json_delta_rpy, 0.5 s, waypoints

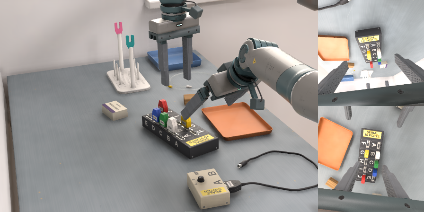R 596 -164 989, 0 0 -100, 94 33 0, 60. L 544 -43 948, 24 -67 -71, 94 34 0, 128. Camera 902 1136 1505, -18 -90 -41, -98 21 -5

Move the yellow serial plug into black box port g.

{"right": {"position": {"x": 0.1, "y": 0.1, "z": 0.0}, "rotation": {"roll": -0.1, "pitch": 0.0, "yaw": 0.0}}, "left": {"position": {"x": -0.6, "y": 1.2, "z": 0.9}, "rotation": {"roll": 0.0, "pitch": 0.0, "yaw": -0.4}}}
